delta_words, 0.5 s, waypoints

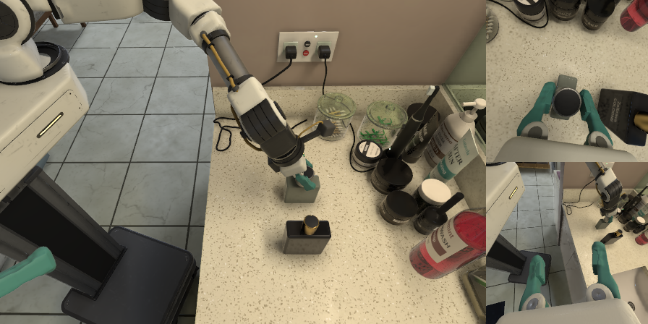R -236 280 84, 27 57 78, 94 -34 -7, 72. L 129 518 343, 52 85 -1, -2 0 -100, 35. Camera 1529, -2 81 59, 100 2 0

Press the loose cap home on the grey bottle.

R right 0 L left 1 down 11 tipaway 0 close 10
